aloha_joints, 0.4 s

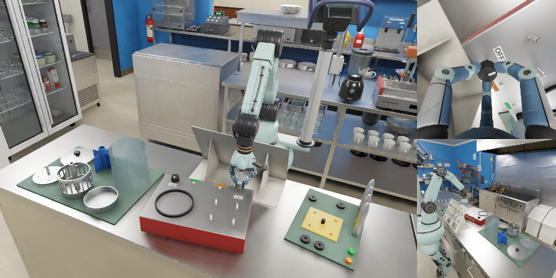R joints -4 15 117 0 44 53, 417 27 134, 0 0 -100, 65 -76 0, 26, tips 0 -19 145, 18 12 145, -19 12 146. Torso joints 318. Base. Camera 1302 254 852, -80 -33 -50, -40 91 3
[-0.063, 0.269, 2.040, -0.004, 0.762, 0.925, 0.18, 0.000, -0.019, 0.145, 0.018, 0.012, 0.145, -0.019, 0.012, 0.146, 0.318, 0.000, 0.000, 0.000]

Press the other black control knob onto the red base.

[-0.064, 0.312, 2.057, -0.004, 0.702, 0.915, 0.08, 0.000, 0.009, 0.129, -0.017, -0.007, 0.118, 0.017, -0.009, 0.117, 0.318, 0.000, 0.000, 0.000]
